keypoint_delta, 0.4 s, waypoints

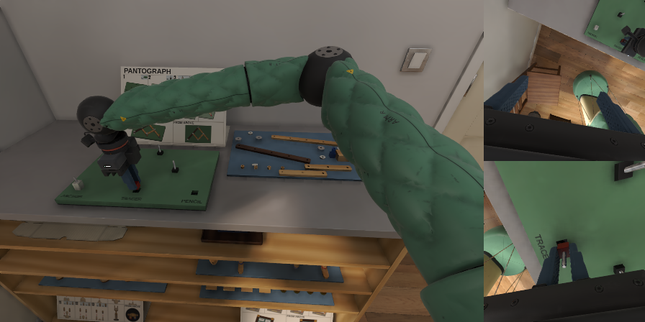R -303 415 493, 7 100 6, 5 -7 100, 17. L -587 -21 335, 0 100 0, 99 0 11, 110. Base. Head -6 34. Camera 464, 0 57 82, 100 -1 0

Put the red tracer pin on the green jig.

R493509495513499524511499490 L500500500 B500500500
